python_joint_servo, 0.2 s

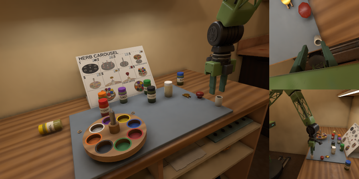R joints 18 55 95 1 31 -11, 879 -270 80, -1 1 -100, -14 -99 -1, 41. Torso joints 816. Base. Camera 512 274 372, 84 -37 -39, -44 -89 -11
arm.servo_j([0.320, 0.957, 1.654, 0.009, 0.538, -0.190])
arm.gripper.move(0.041)
torso.move(0.816)
base.move(0.000, 0.000, 0.000)

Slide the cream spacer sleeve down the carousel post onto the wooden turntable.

arm.servo_j([0.337, 0.966, 1.643, 0.003, 0.536, -0.202])
